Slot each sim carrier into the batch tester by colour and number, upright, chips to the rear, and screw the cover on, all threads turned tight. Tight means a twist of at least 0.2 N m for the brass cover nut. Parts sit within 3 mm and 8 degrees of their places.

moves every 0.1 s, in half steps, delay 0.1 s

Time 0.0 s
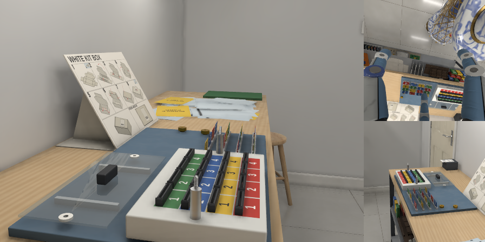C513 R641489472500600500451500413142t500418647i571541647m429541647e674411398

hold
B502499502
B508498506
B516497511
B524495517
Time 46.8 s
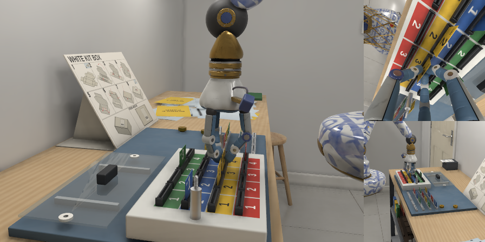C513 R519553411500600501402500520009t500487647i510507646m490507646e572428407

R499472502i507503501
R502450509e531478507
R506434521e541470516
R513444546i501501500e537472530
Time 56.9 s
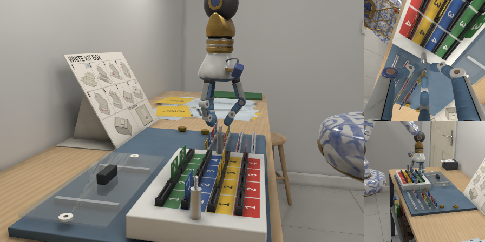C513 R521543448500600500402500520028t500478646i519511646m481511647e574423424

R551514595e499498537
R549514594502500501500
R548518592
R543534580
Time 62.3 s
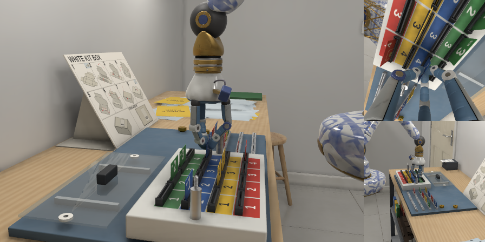C513 R513552431501600499402502522000t500492646i506504645m495504646e566430416

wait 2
R500504500t500505497i494496496m506496496
R500502500t500500501i499500500m501500500
Rt500499500i501500500m499500500
R500502500t500499500i501501500m499501500
Rt500498499i502501499m498501499
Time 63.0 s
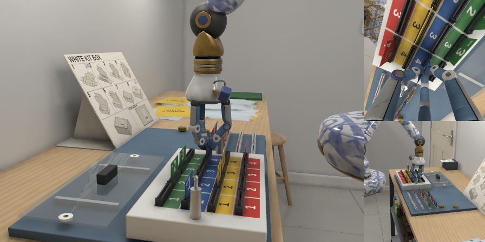C513 R513553431501600499402501522002t500490647i507504646m493505647e566430416

Rt500498499i502501499m498501499
R499498502t500491499i508504500m492504500
R499494502t500489500i510506501m489506501
R500484500m490505501
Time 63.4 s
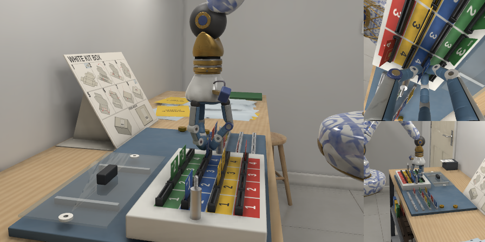C513 R513553431501600499402501522007t500487646i510506645m491506646e566430416

R501472502i506503501
R507452511
R515436521
R526442537
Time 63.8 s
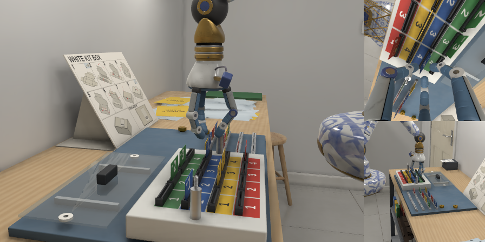C513 R514544432501600499402501522028t500478646i519511646m481511647e570427417

R538462555502500501500
R548490571
R553514581500498500500
R555534581500498500500
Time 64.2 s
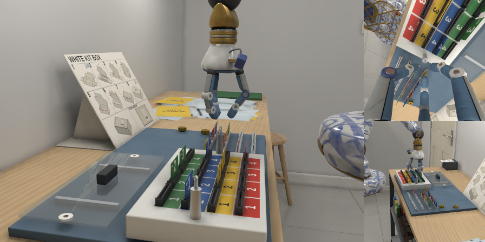C513 R523538446500600499402500522028t500478646i519511646m481511647e578421423

R552548576
R542560561502500501500
R530566545
R516554524
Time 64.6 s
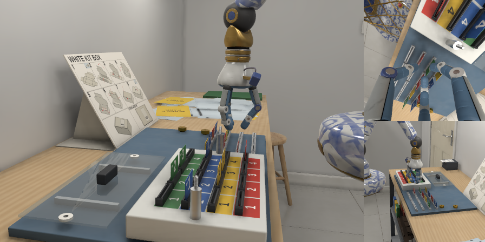C513 R533550461500600500402500521028t500478646i519511646m481511647e575422432

R505534510
R501516502
hold
hold
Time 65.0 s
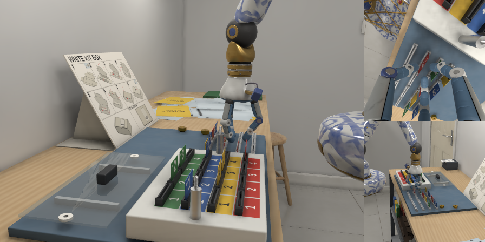C513 R534557464500600500402500521028t500478646i519511646m481511647e570426435

hold
hold
R500512500t500504500i496498500m504497500
R500526500499500502500
R500526500i496498500m504497500
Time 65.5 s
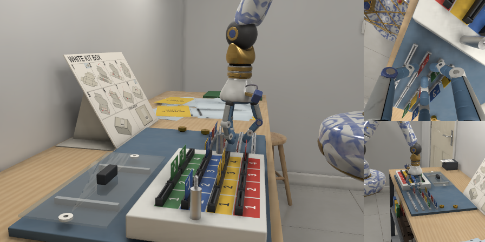C513 R534558464500600500402500521025t500480646i518510647m483510647e569426436

R500518500t500504500i496498500m505497500
R501508498t500504500i496498500m505498500
R501502498i496498500m505498500
Rt500504501i496497500m505497500
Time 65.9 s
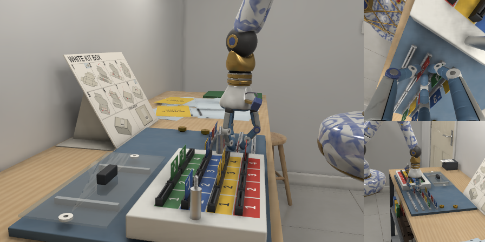C513 R534562463499600500402499521014t500484646i513508647m488507647e566428437

Rt500504501i496497500m505497500
Rt500504500i496497500m505497500
R502498501t500506500i495498500m505497500
R502486501t500506500i495498500
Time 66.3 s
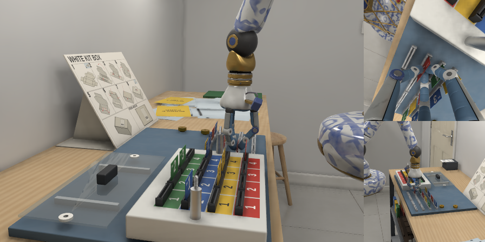C513 R534562463499600500402499521004t500489647i509505647m493504647e566428437

R501470496t500501499i498499499m502498499e519486479
R499444483t500504497i494496496m508495495
R495424467t500508494i489493492m513492491
R494426444t500511493i486492490m515491489
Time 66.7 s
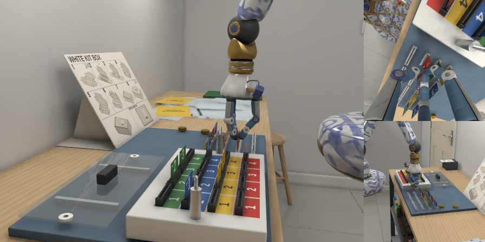C513 R534552461499600500402499521001t500490647i507504647m494503647e571425433

R491436420501500498500t500511494i487493491m514492490
R489452405i487493492
R489466397m514492491
R488472392
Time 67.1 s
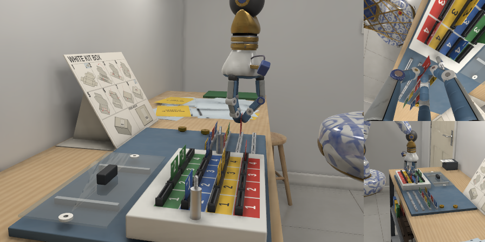C513 R532540442499600500402499521000t500491646i506503646m495503646e585418425

R487476392
R488488394
R489506403
R491534426
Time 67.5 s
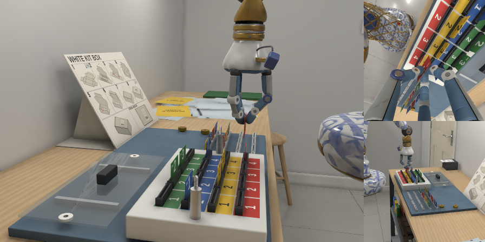C513 R530536418499600500402499521000t500491646i506503646m495503646e590417418

R494554450e462524459
R497550476e467522471
R498536491e477514487
R500518500e489506497
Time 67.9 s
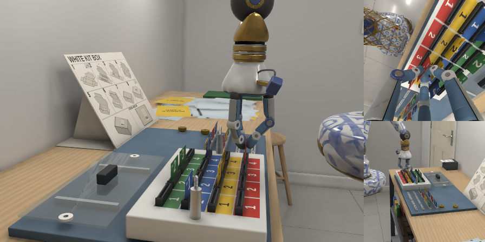C513 R529546409499600500402499521000t500491646i506503646m495503646e583421410

hold
hold
hold
hold
R499504502500498500500
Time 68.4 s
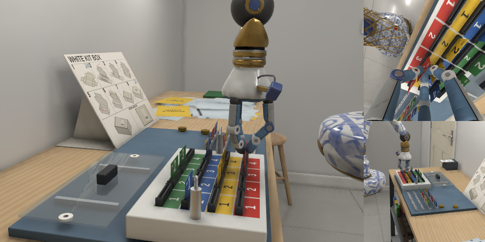C513 R529547409499600500402499521000t500491646i506503646m495503646e582422410

R498510501501498498500
R498514501
R500516500
R502516501
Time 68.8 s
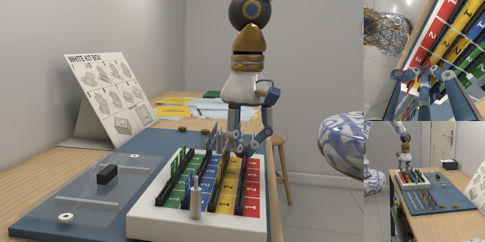C513 R528550409500600500402500520000t500491646i506503646m495503646e580423409

R501518498
R501514498
R500508500
R500506500
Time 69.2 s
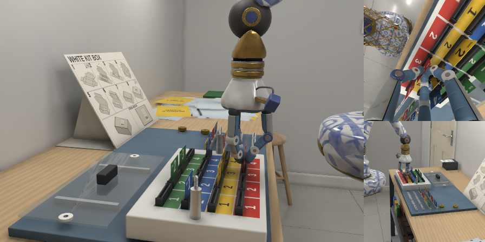C513 R529552409500600500402500520000t500491646i506503646m495503646e578424408

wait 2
R500504500t500505498i493496496m507496496
R500502500t500499500i500499500m500499500
Ri501500500m499500500
R500502500t500498500i501501500m499501500
